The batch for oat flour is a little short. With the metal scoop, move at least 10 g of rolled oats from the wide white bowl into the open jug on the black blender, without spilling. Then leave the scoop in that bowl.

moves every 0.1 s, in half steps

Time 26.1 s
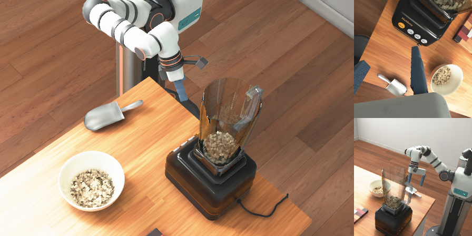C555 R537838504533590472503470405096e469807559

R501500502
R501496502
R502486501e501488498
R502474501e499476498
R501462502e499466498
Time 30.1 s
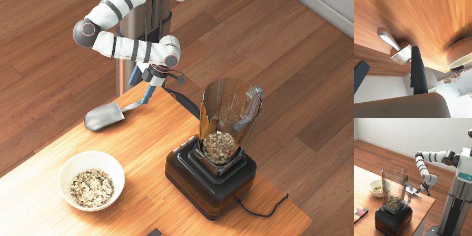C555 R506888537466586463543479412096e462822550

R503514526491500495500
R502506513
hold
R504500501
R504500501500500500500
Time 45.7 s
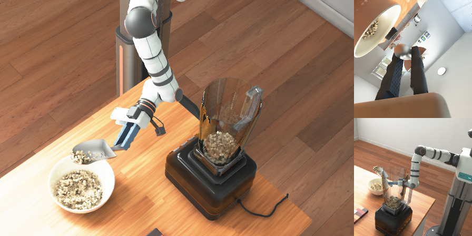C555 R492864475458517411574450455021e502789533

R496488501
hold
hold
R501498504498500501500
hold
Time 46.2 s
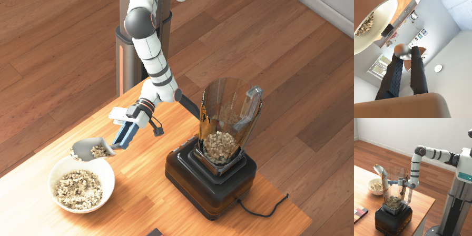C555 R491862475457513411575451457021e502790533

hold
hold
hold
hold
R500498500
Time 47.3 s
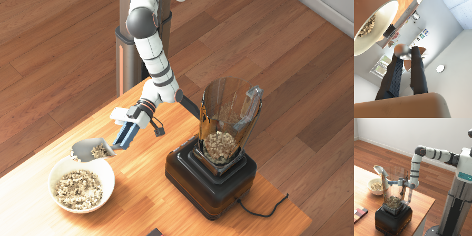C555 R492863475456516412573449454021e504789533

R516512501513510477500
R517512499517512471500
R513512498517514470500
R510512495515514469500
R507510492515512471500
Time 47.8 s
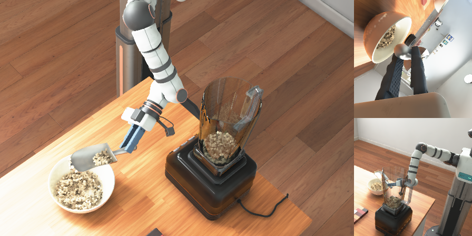C555 R496867473453541422550440438021e500784535

R503510488517512471500
R500510487517514471500
R498508487515514471500
R498504485513514470500
R503498484511514468500
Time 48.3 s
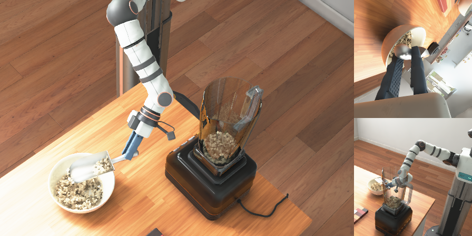C555 R496870469459566437523440423021e488785537

R509490482511514468500
R512484481509514469500
R512480481506516471500
R510482480507516469500
R508482479505516468500
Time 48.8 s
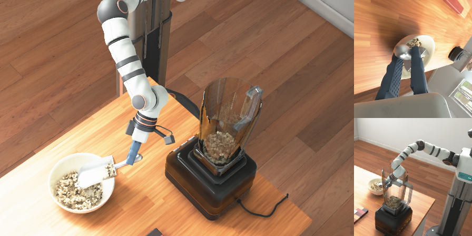C555 R499866463474582449493446416021e482786539

R502482480505516468500
R497482480505514468500
R495480482504512466500
R492476483502512465500
R490474485502512465500
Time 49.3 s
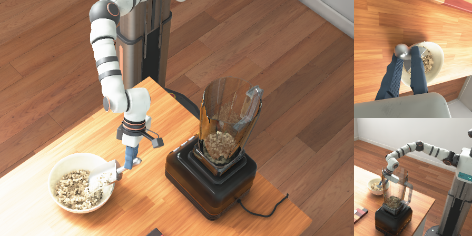C555 R498862458494589456467456416021e476791540

R487476486501510467500
R485480487501510467500
R484486489501510469500
R483498493501508475500
R484508497499504483500
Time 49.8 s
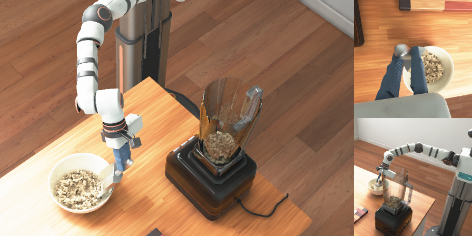C555 R494858453520588458447473420021e471797541

R487514500499502489500
R491520504
R493522504499500504500
R497522503500498508500
R501522504500496515500
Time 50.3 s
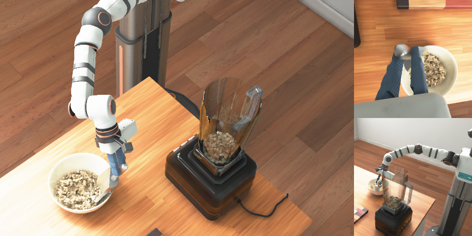C555 R491863452522588457446474420021e472800541

R505520506499496518500
R505520506500498521500
R501518504500498521500
R500518506501496519500
R498520508501496519500
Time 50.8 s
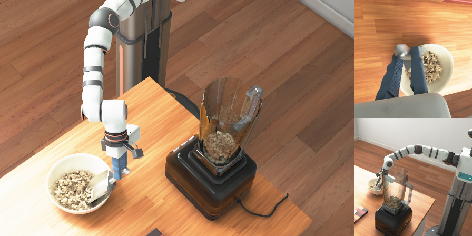C555 R491869453506590457454464419021e477797538

R498520508499496518500
R497518510499496518500
R499520512500496521500
R504524516499496525500
R505528518499496527500
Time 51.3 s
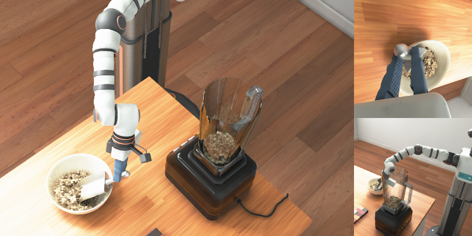C555 R490876454488589456466455418021e482796536

R504526516499496527500
R499520516500496523500
R495512517499496518500
R494508515500496513500
R495504511500498506500
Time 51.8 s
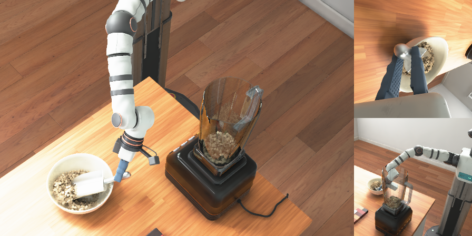C555 R490881457473584454479448417021e489795534

hold
hold
hold
hold
hold
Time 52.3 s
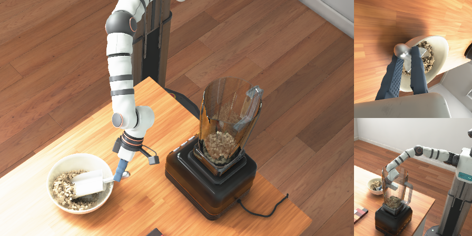C555 R489881458472584454480448417021e489795534

hold
hold
hold
hold
hold
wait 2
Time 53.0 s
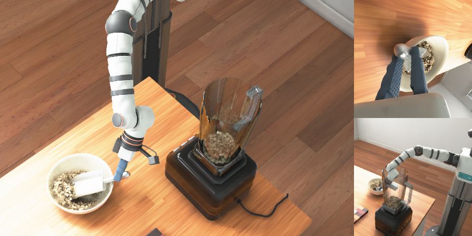C555 R489881458472584454480448417021e489795534

hold
hold
hold
hold
hold
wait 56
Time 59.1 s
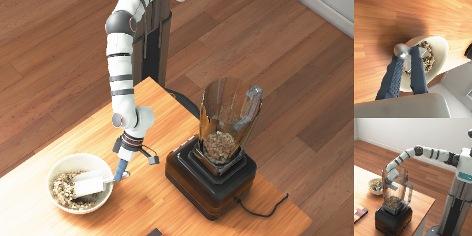C555 R489881458472584454480448417021e489795534

hold
hold
hold
hold
hold
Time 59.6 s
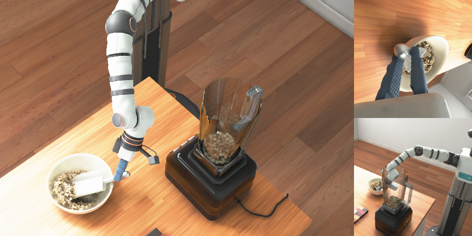C555 R489881458472584454480448417021e489795534

hold
hold
hold
hold
hold
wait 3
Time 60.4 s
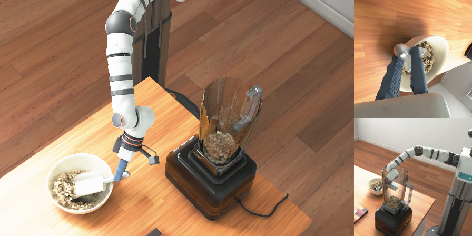C555 R489881458472584454480448417021e489795534

hold
hold
hold
hold
hold
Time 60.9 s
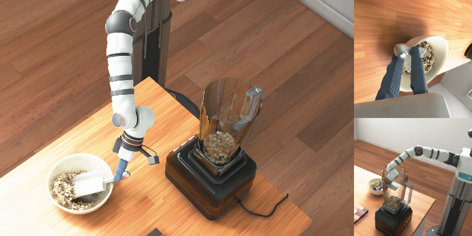C555 R489881458472584454480448417021e489795534

hold
hold
hold
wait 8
R497500503
R493500504501498502500
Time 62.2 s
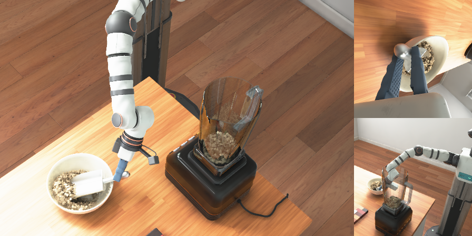C555 R489881458472584454480448417021e489795534

R488500505
R484502506501496502500
R484500506499496504500
R486500504498496508500
R491498504499496510500
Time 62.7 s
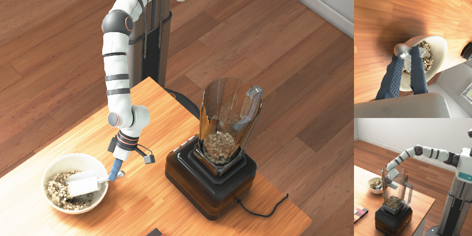C555 R485881458470583453485447417021e486795535

R494496507499494510500
R495494509499494512500
R497496512498492514500
R502496515497488516500
R508496521497484518500
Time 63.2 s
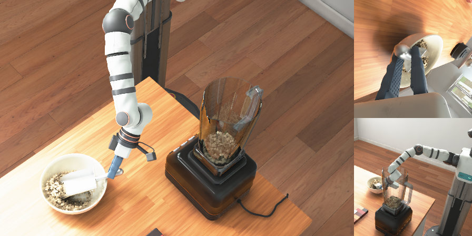C555 R484881460465578448500445417021e487794535

R519500526493484523500
R527502529492484529500
R527496529491484531500
R521488527489484530500
R513482527487484530500
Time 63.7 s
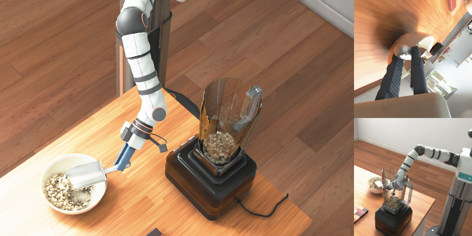C555 R490880467455562435528441424021e496790533

R507478525485484531500
R503474524483484530500
R502470521485484529500
R496468520485484529500
R491468518485484531500
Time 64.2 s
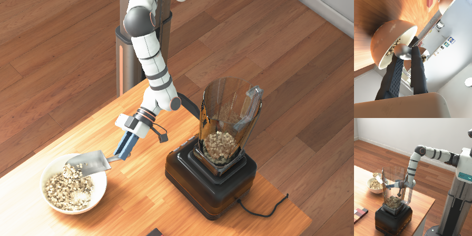C555 R491873472453538420557443440021e501789533

R487470515485486529500
R488470513486488527500
R491476510488490519500
R494484507492494512500
R497492503496498507500
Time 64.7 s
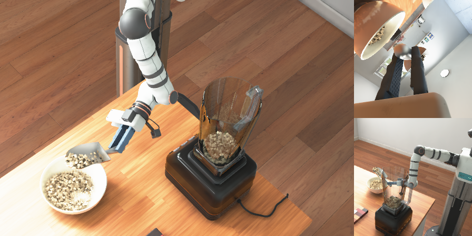C555 R488867474456521413572450452021e498791533

R499496502
hold
hold
hold
hold
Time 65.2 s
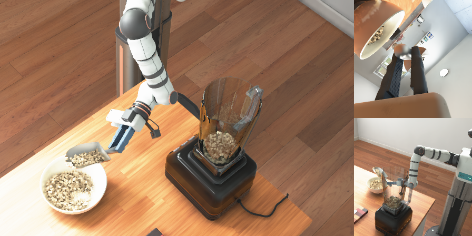C555 R488867474456521413572450452021e499791533

hold
hold
hold
hold
hold
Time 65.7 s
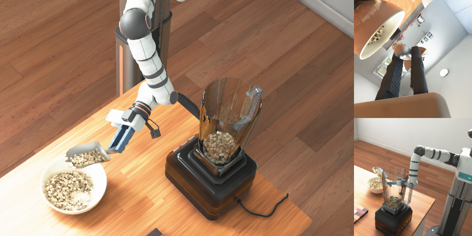C555 R488867474456521413572450452021e499791533

hold
hold
R503500503501502496500
R506504502503506488500
R509506498508510479500
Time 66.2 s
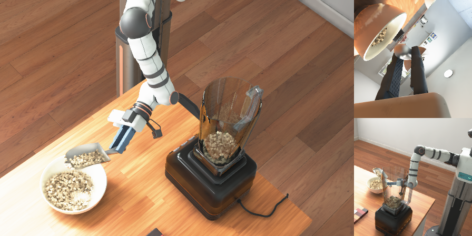C555 R489868474455526415567447448021e499790533

R509510496512512472500
R506510493515514471500
R503510490515514469500
R500508487513514468500
R496508486513514470500
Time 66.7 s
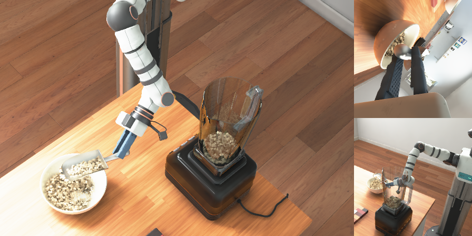C555 R490871471455551427541439432021e489787536

R494508486513514470500
R492508485513516470500
R492512483513516470500
R495514480511516470500
R496514478509518469500
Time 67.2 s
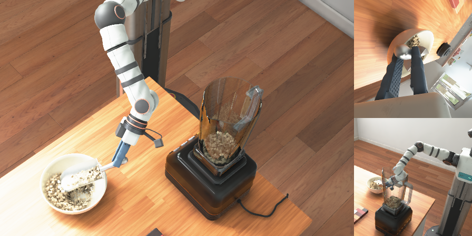C555 R488875465463572442511441420021e481790538

R496514478508518471500
R495512482508516473500
R496508484505514474500
R493504490502508478500
R492502498501502484500
